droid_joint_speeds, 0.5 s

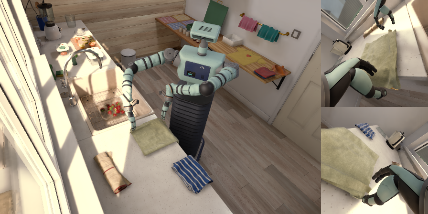R joints 57 61 -60 78 107 -52 -8, 571 -279 969, 0 0 -100, 74 68 0, 48, tips 12 9 105, 18 70 106, 4 70 105. L joints 99 4 -99 94 88 -100 158, 372 -124 966, 0 0 -100, -99 -14 0, 48, tips 12 -9 105, 18 -70 106, 3 -70 105. Torso joints 336. Base. Camera 1438 241 2063, -69 -26 -67, -40 92 6

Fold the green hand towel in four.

[0.05, 0.34, -0.12, 0.59, -0.55, 0.08, 1.06, 0.39, 0.000, 0.000, 0.000, 0.000, 0.000, 0.000, 0.000, 0.000, 0.000, 0.04, 0.21, 0.07, 0.28, -0.12, 0.08, -0.23, 0.38, 0.000, 0.000, 0.000, 0.000, 0.000, 0.000, 0.000, 0.000, 0.000, 0.000, 0.000, 0.000, 0.000]
